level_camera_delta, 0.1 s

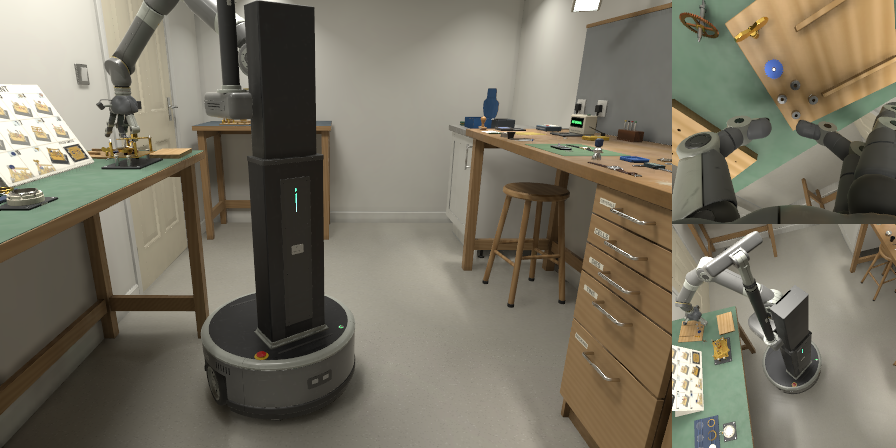R -831 195 1761, -4 100 4, -74 -6 67, 30, tips 0 -28 157, 30 123 158, 0 25 160, -30 122 159. Base. Camera 1130, 0 30 96, 100 0 0

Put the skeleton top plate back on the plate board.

R513487478501460501501t500500500i500501499m500500499r500503497 B500500500
